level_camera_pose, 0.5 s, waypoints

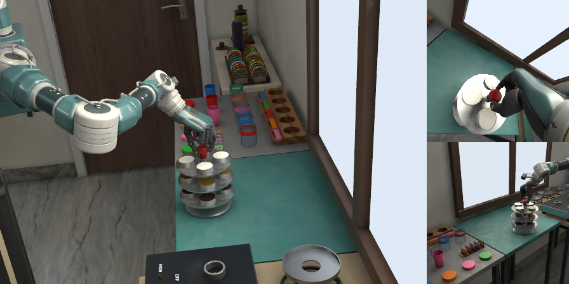R -97 744 1425, 1 100 1, 98 0 -19, 17, tips 14 25 124, 15 69 125, 6 45 63, -10 43 56, -22 42 51. Base. Camera 1745, -4 46 89, 100 9 0
R476686606501600501598500481017t500500500i500500500m500500500r500500500l500500500 B500500500

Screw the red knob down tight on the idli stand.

R476686606500600500588500453017t500499500i500501500m500499501
